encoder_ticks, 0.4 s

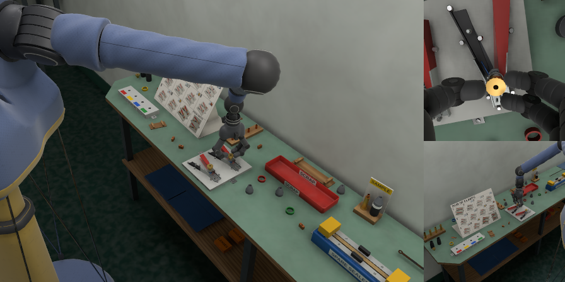R joints 43 84 -78 101 -56 -11 159, 477 -697 52, 0 0 -100, 55 -83 0, 18, tips 0 -21 158, 15 20 161, -15 19 160. Torso joints 912. Base. Camera -801 -862 1163, 77 15 -63, 21 -98 2
2534,3009,1159,3195,1411,1927,3860,18,0,-21,158,15,20,161,-15,19,160,912,0,0,2048

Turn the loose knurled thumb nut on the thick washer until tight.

2561,3008,1128,3192,1414,1929,3395,19,0,-22,158,15,21,161,-15,20,160,913,0,0,2048
